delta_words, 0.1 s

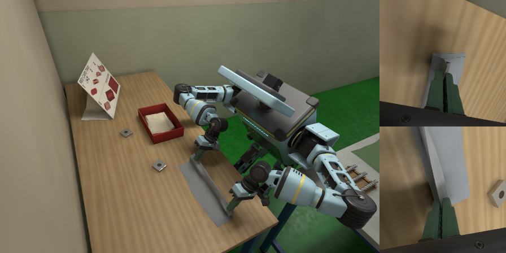R 90 836 777, -42 88 -22, -79 -47 -40, 2. L 222 835 508, -42 88 -21, -79 -47 -40, 3. Base. Camera 1688, 4 63 77, 100 -6 0

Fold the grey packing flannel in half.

R right 10 down 10 away 5 tipnear 2 tipleft 3 close 1 L right 11 down 10 away 5 tipnear 2 tipleft 4 open 1 B500500500
